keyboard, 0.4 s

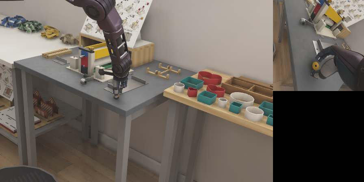R -44 570 1240, 0 100 -1, -4 1 100, 36, tips 13 15 105, 20 64 105, 6 63 105, -8 34 56, -18 33 50. Base. Camera 1415, 3 40 91, 100 -8 0

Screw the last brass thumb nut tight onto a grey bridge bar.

> f6
